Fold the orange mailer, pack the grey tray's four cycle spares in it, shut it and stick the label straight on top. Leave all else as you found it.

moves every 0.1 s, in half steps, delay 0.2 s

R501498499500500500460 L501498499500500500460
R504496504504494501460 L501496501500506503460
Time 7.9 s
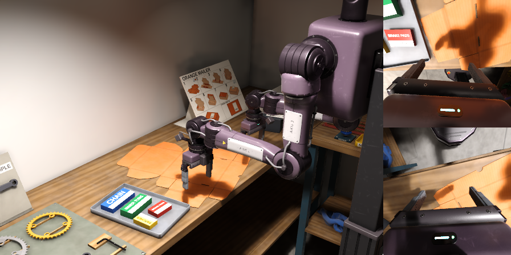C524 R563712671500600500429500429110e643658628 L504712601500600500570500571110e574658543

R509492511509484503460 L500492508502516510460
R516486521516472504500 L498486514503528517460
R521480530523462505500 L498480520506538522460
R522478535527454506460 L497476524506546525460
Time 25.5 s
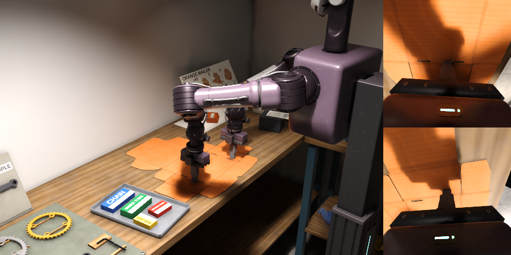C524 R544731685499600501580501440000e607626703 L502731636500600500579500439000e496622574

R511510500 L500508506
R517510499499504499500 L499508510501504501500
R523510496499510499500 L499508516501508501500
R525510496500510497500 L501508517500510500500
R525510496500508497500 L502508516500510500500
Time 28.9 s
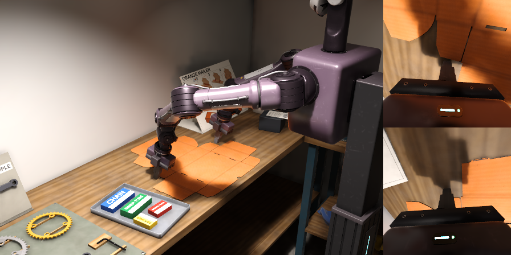C524 R528731725480596517570526434000e607627702 L463731641479596516581526448000e496622570

R497504492 L509508505
R492504485 L515508514
R487504479 L520508519501500499500
R487504479 L525508523
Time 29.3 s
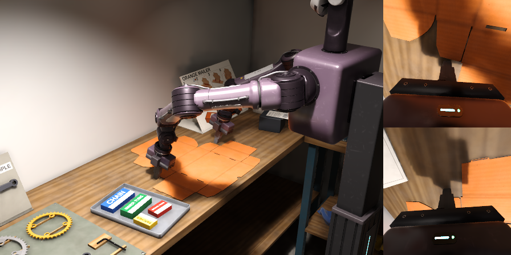C524 R528731725480597517570526434000e606627702 L463731641478597515581526448000e496623571

R490504485
L519506518
R494502489 L519504518
R495498490 L517500516
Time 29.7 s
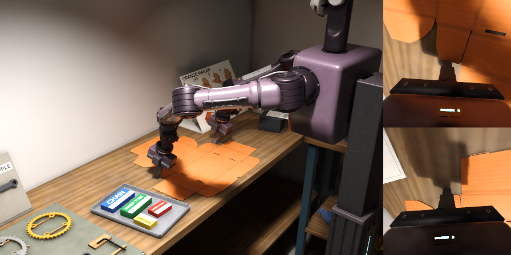C524 R527731723481597518570526434000e605627700 L464731642477596514581527448000e496623572

R495492490 L519494518
R494484489 L519488518
R492474485496498504500 L519474518
R491466478 L519464518
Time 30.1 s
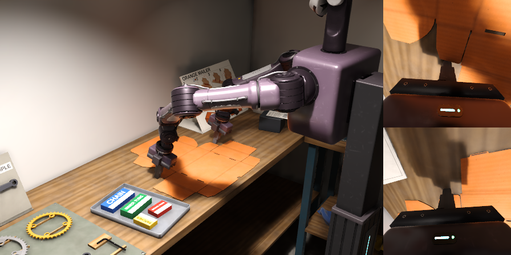C524 R527730724482597518570526434000e605626701 L464731643478597514581526448000e496623572

R486462474 L519460521
R485464472 L522464523e499482513
R488480475 L519478521
hold
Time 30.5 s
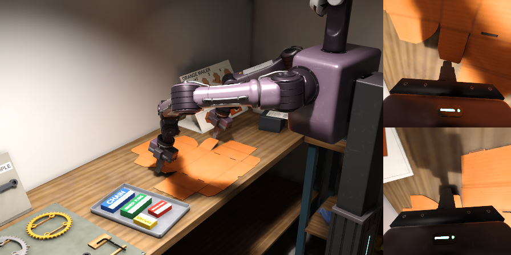C524 R526723722481596518570527434000e607623703 L466723645478596514581526448000e495618571

R492504485
hold
R495506487 L509504508
R506514503496494502500e497500497 L497512494503506497500
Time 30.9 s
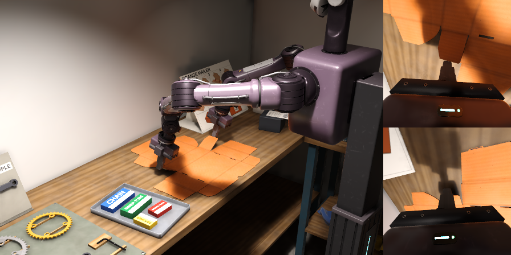C524 R526722722481596518570526434000e606622703 L466722645478596514581526448000e495618571

R517524516497492500500e503504500 L487522479501508499500
R515534517500492500500e501520496 L487534479500508500500
R509540505501492501500 L498540490500508500500
R498526490503492500500 L510524507499506501500
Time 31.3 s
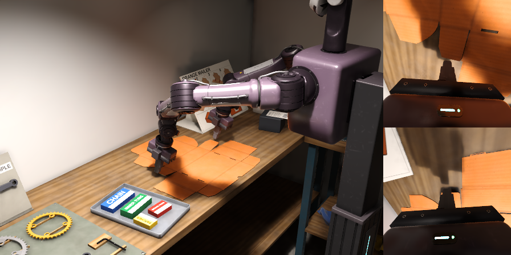C524 R528727724480597516573526437000e607624703 L464728642480597516579526444000e495620570

R492504485501494499500 L516502515499506501500
R494482486 L513482515
R490468482 L515468517
R487460476499498501500 L520460522
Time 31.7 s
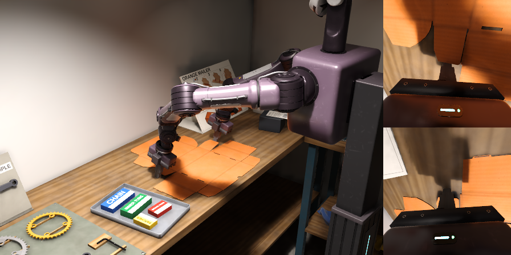C524 R527729723480597517576526440000e606625702 L465730643479597515577526441000e496621572

R482462472 L523460528
R479468469 L526466530
R478476465 L529474533
R473486461 L532486539
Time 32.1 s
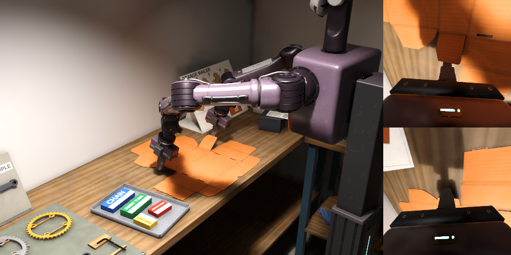C524 R524721719480597517576526441000e605621702 L468721647479597515576526441000e495617572

R470494458 L534494540
R469496454 L537496543
R469496451 L540496545
R470506456 L537508543
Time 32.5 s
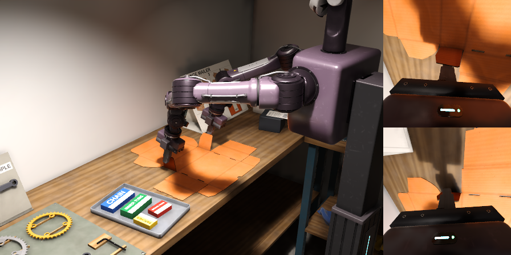C524 R517719710480597516576526441000e599621698 L474719656480597516576526441000e497618579

R472518460 L534520540e517512549
R479530467 L528528532
R485534475 L523534525
R491534483 L516534515
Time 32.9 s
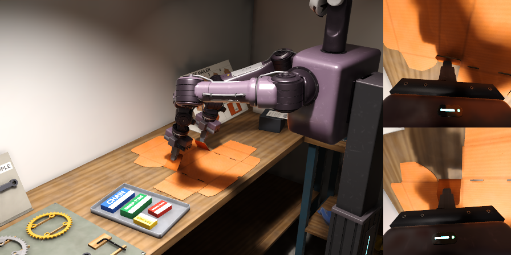C524 R510723701480597516576525441000e592625690 L481723665480597516576526441000e500620588

R495530490 L512530508
R501518496 L506518503
R504500498 L503502500
R507480501 L500480494
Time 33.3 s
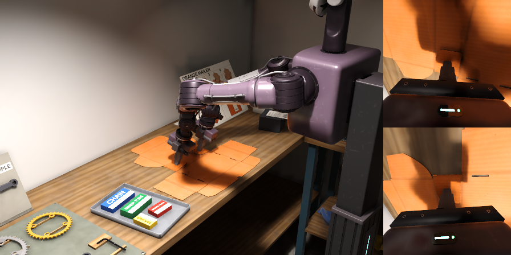C524 R508729699480597516576526441000e590629685 L483729667480597516576526441000e502624592

R512456508e508468521 L495456490
R518436519 L487436482
R526430525 L484430471
R536442534 L478442460
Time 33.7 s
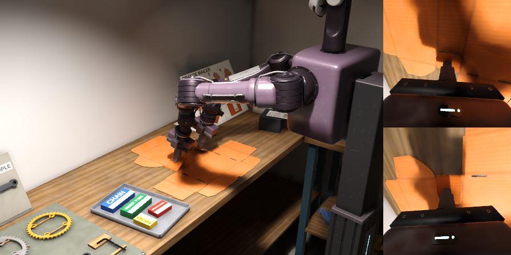C524 R509721701480597516576526441000e592623690 L481721665480597516576526441000e499619587

R547462541 L473460450
R557484527 L490484441e487484447
R572500505 L514500433e488488442
R584512486 L536512424
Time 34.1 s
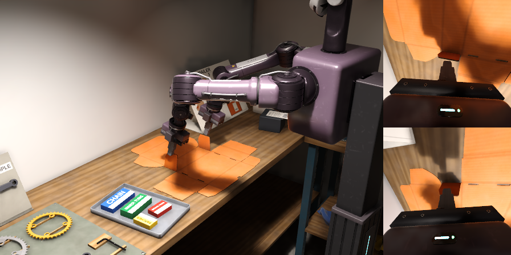C524 R519712708480597516576526441000e602616701 L477712655480597516576526441000e496614575

R593518475e559500536 L550518418
R594522470e560500532 L554522419
R592524469e562508528 L553524421
R594526470e560510524 L551526419
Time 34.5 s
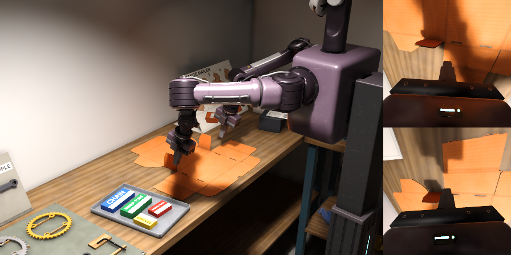C524 R538716704479596516576526441000e617616710 L486716637480597516576526441000e495614560

R590526472e556506520 L550526421
R587526472 L550524424
R583526471499504501500 L550524429501498499500
R578532467499510501500 L552530433501490499500
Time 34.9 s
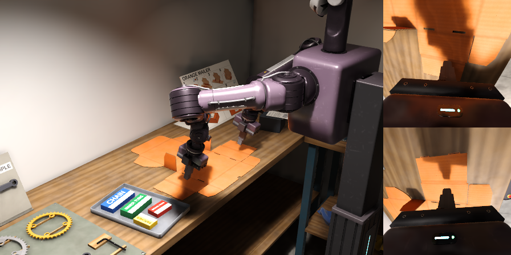C524 R558722697480597516576526441000e631618715 L497722619480597516576526441000e497616545

R568532468496514502500 L549532442503484497500
R540520480496510502500 L530520468
R514506494500504500500 L511506491
hold
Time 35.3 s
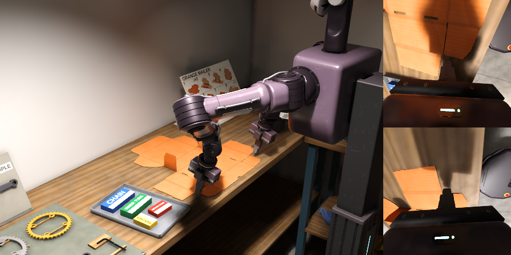C524 R572728691479597516571526434000e640622716 L506728608480597516581526448000e500619536

R499500501500500500500
hold
R503500500 L501500499
R503514500 L503514500
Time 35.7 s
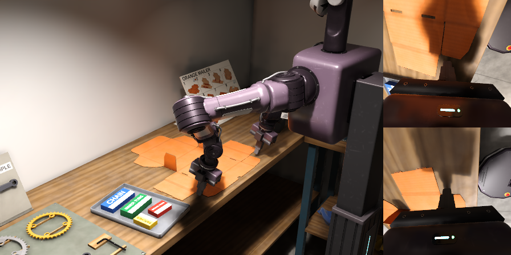C524 R571728691480597516570526434000e640622716 L506728608480597516581525447000e500619536

R503526500 L506526503
R497520494e481506496 L507518510
R490506488 L512506514e492502531
R485504481 L516506521e491504530
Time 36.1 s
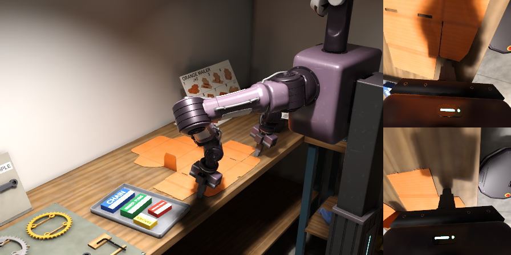C524 R572731691480597517571526434000e638623715 L507731608479597515581526447000e499620539

R485504481 L519506523
R491504489
L515506519506500497500
R493500490 L515504519
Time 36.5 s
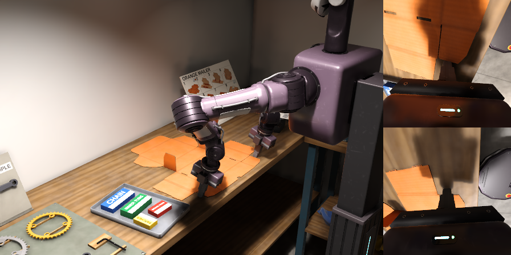C524 R570731690481597518571526434000e635624715 L507731609478597514581526447000e498620542

R493498490 L513500518
R493492490 L513494518
R493484490 L515486519
R492474485 L515474519
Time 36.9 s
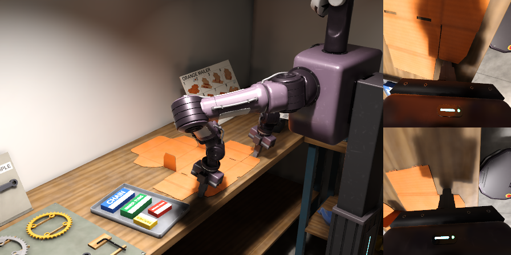C524 R570731690481597518570526434000e635624715 L507731609478597514581526448000e498621542

R491466478 L516464518
R486462474 L520462519
R484464474 L522466521
R487480476 L518478519
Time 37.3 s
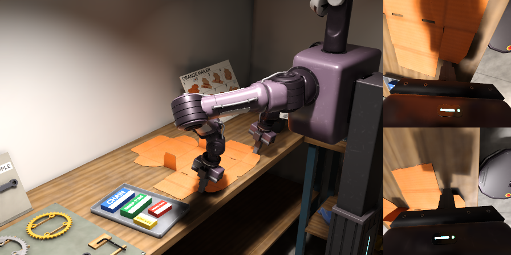C524 R570725690481596519570526434000e636621715 L508725611478596514581526448000e498619541

hold
hold
L512502511
R497504489 L509504508
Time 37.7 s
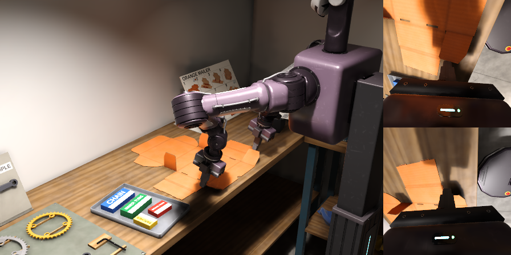C524 R569722688481596518570527434000e635620715 L509722612478596514581526448000e498618542

R506512503496494502500 L498512493503504497500
R517524516497492500500 L487522479503508497500
R516536518499492501500 L488534481500508500500
R509540505500492500500e500514497 L497540492499508501500e496508513
R500528494501494499500e480510495 L509528505499508501500
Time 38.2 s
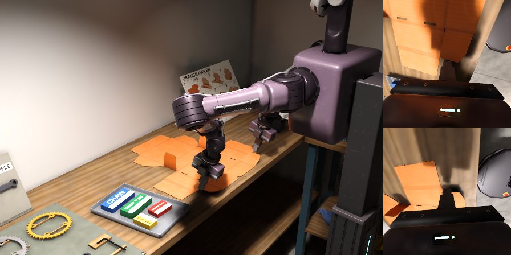C524 R571726691480597517573526437000e639621716 L507726609479597516580526445000e499619538

R488506486500494500500e476504494 L513506515500506500500
R490484485500496500500 L512484514500504500500
R490466482 L513466515
R485460475 L519458521
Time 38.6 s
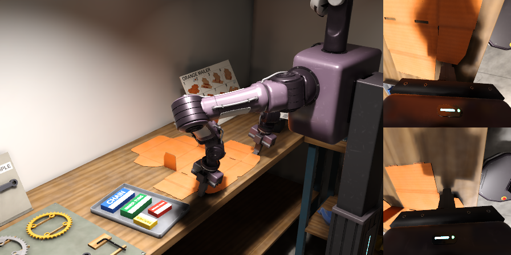C524 R570730690481597516576525440000e636622715 L508731610479597515576526441000e498620541

R482462472 L522460526
R478468468 L526466530
R476476464 L528474535
R473486461 L531486537
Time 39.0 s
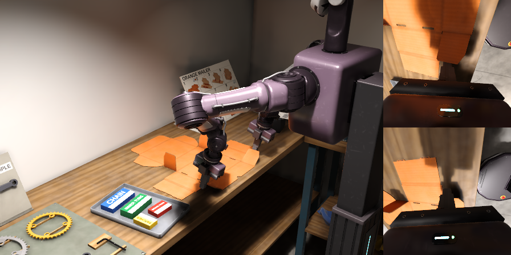C524 R568722687480597517576526441000e633619715 L510722613479597515576526441000e497617544

R471490461 L529492539e492500561
R469494457 L535494541
R467498453e441502478 L538496544
R469508454e444510475 L537508543
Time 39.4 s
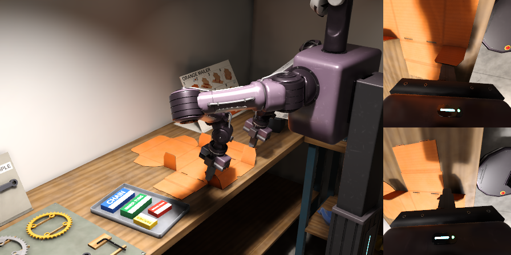C524 R561719679480597516576526441000e624620712 L516719622480597516576526441000e495618556

R472518460e453518475 L534520540
R478530468 L528528532
R482536475 L522536523
R491536483 L515536514
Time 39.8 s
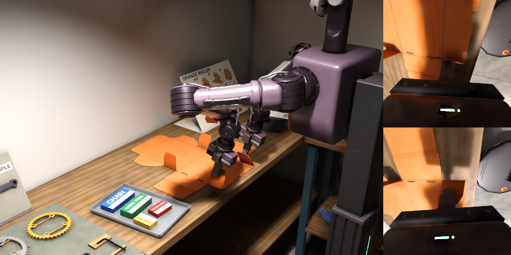C524 R554722669480597516576526441000e613623707 L524722631480597516576526441000e496622570

R495530490 L509532508
R500518494 L506518503
R501502499 L503500500
R506480503 L500480494
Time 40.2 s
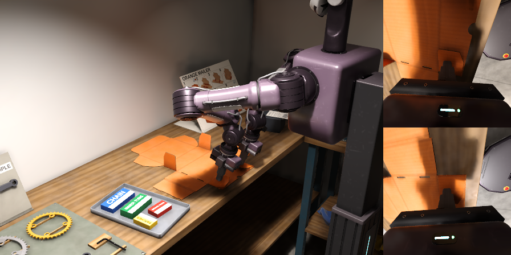C524 R551729666480597516576526440000e610628704 L526729634479597516576526441000e497626574

R509456508 L495456490
R516438518 L487438482e489460471
R521430525 L482430475
R521434533 L475434474
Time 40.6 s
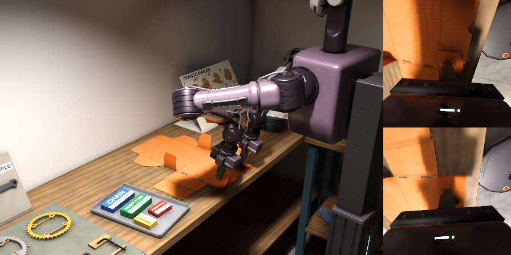C524 R552723668480597516576526441000e613623707 L525723633480597516576526441000e495621569

R517446535 L472446477
R509470522 L481470485
R504490507 L493490496
hold
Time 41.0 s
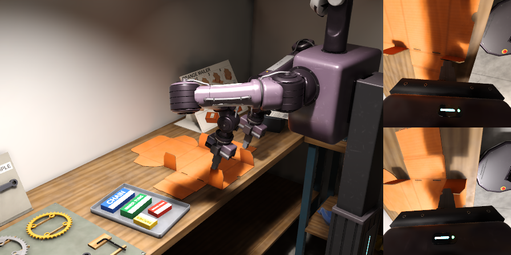C524 R556710675479597516576526440000e620616711 L520710627480597516576526441000e495615559

hold
hold
hold
R503500497 L504500498
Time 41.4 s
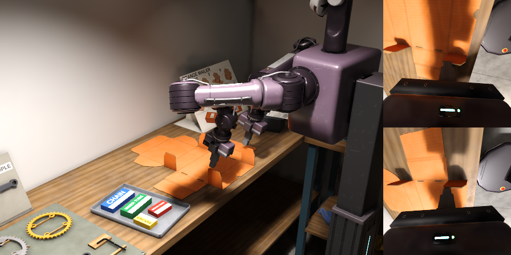C524 R556709675480597516576526440000e620616711 L519710627480597516576526441000e495614559

L504500498
hold
hold
R463512501493500490540e463502481 L512500490496500496500
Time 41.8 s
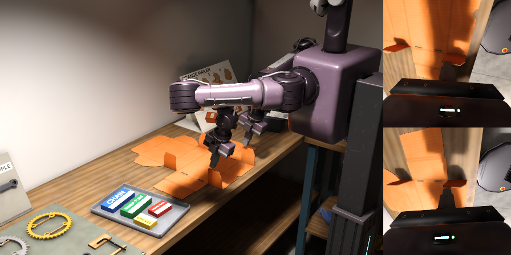C524 R556710675480597516576526441000e620616711 L519710627480597516576526441000e495615560

R425524501485500481540e431510465 L526500481493500490500
R411528498482500478540e414516449 L537504469488500483500
R414530498484500479540 L548506460484500479500
R424534499488500486540 L550510462484500479500
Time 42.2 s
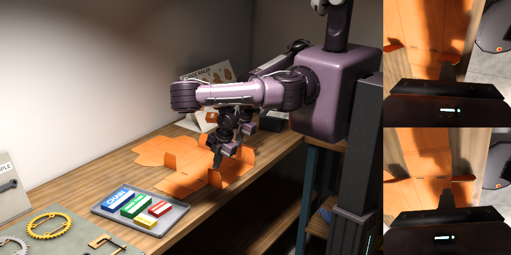C524 R543714675492599507578511439000e608618704 L524710623487599511578517439000e495615559

R438544499491500492540 L544516468485500481500
R452556501497500497540 L529526481491500489500
R462562503500500500540 L514534491
R477548504501502501529 L504542498e500514511
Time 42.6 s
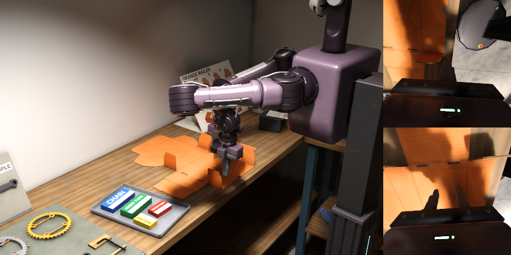C524 R527725674500600500579499439056e593625691 L532715617500600501579500439000e495617560

R493526502 L497542503
R503516503501500501500 L492522509
R506516503 L488502513
L483486515
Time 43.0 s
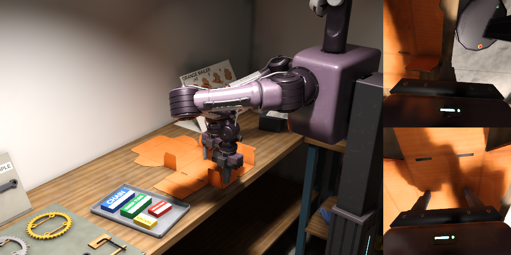C524 R524731675500600500579500438085e590629685 L532723617500600500579500438000e495620562

R507518501 L483474515
L478468518
L471466525
L463468531
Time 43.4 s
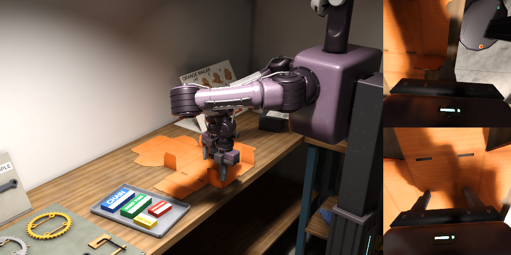C524 R524731675500600500579500438085e589629684 L528718620500600500579500438000e495618562

L459474535
L456484538
L453494541
L453506538
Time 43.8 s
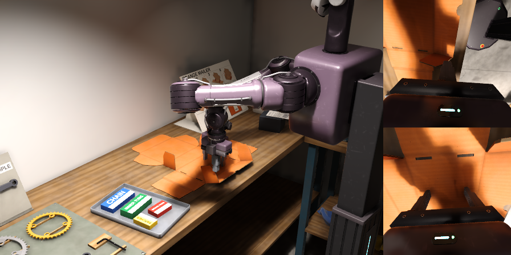C524 R524731675500600500579500438084e589629684 L520712626501600500579499438000e495615563

L456516535e502500530
L463526528
L472532521
L486532509
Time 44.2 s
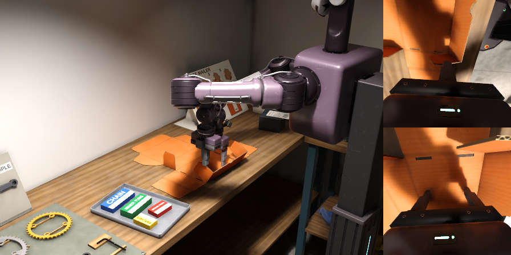C524 R524731675500600500579500438084e589629684 L510711634500600501579501439000e495614568

L493526502497496500500
L478506515499476501500
L457486534503456503500
L443472548509446505500
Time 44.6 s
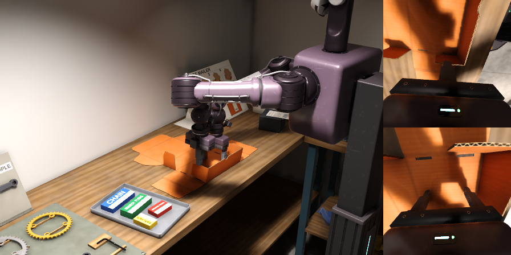C524 R524731675500600500579500438084e589629684 L505713638498600501584502445000e495615571

L445474547511444505500
L453484541513444507500
L459492535514446505500e502502513
L459496535516446504500
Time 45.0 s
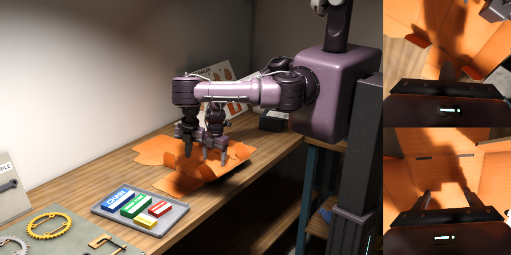C524 R524731675500600500579500438084e589629684 L493708648493599507599508485000e495615573

L459496535516446504500
L460498534514446505500
L459500532514446505500
L456500535517446505500
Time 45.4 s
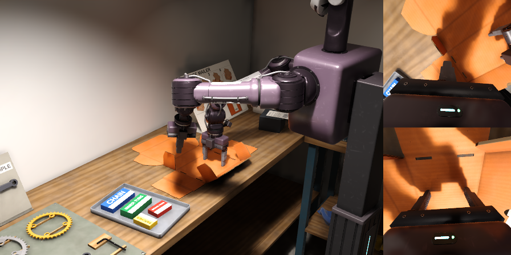C524 R524731675500600500579500438084e589629684 L483708655485598514595511528000e496617575

L453504538519446504500
L445510544520446502500
L445518547520452499500e512520539
L460528534511466497500
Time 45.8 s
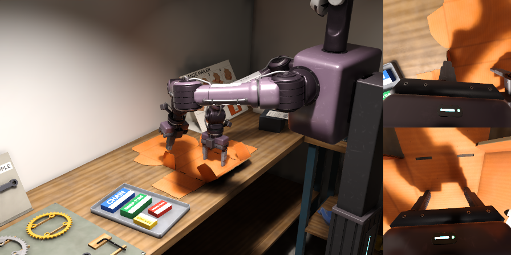C524 R524731675500600500579500438084e589629684 L472709664476595519575506566000e497621580

L479540519501480493500
L495550506494490489500
L504552498491498489500
L506530497
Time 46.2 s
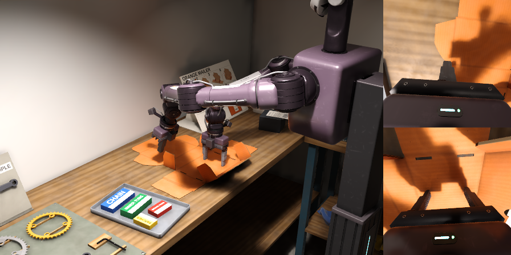C524 R524731675500600500579500438084e589629684 L466718669478596517561500579000e501626590

L504508498499500499500
hold
hold
hold
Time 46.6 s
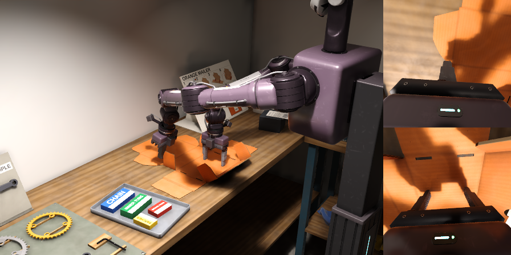C524 R524731675500600500579500438084e589629684 L466722668481597515561500579000e503628593

hold
L500500503
hold
L501500501
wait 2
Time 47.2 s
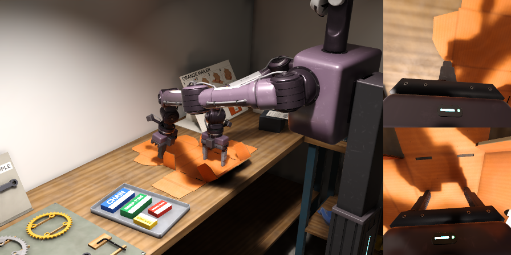C524 R524731675500600500579500438084e589629684 L466722669481597515561500579000e503628593

L507498501500504500500
R508520500 L513494501500508500500
L515484495
L518474490
L525468482503500503500
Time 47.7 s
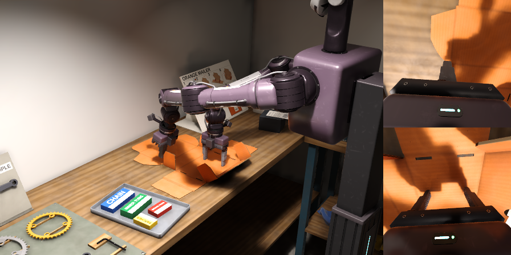C524 R524731675500600500579500438084e589629684 L468721669481597516564500577000e502627591

L535466475504500504500
R507522501 L540472466502500504500e483484457
L546480463500500503500
L551496460500500500500
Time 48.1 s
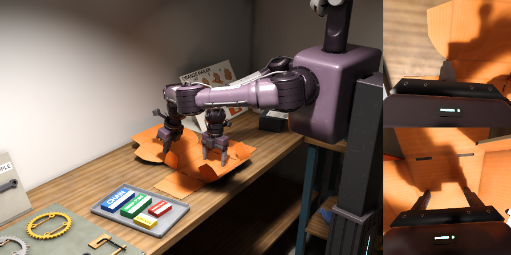C524 R524731675500600500579500439084e589629684 L473712665477595519564500577000e498624581

L551506457500500500500
L551516455
L548524458499500499500
L541534462500500500500
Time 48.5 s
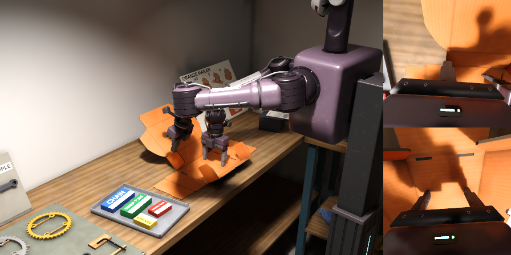C524 R524731675500600500579500439084e589629684 L483709657474594522564500577000e496623571

L534538469499500501500
L519538480
L503534494499500499500e502506504
hold
